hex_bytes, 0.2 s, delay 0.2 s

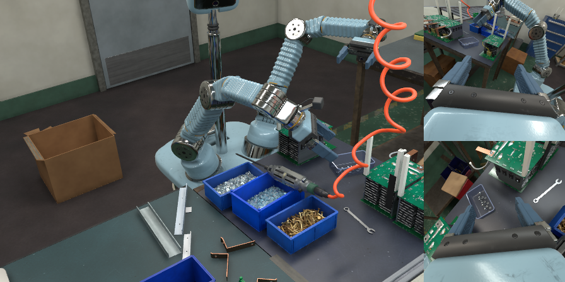R 277 686 1097, 75 66 -3, -14 12 -98, 85. L 456 628 1557, -58 22 -78, -80 -3 59, 94. Camera 1594, -4 51 86, 100 7 0

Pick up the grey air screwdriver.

7ED8FA6A16FA7FE937222800800800800800800000
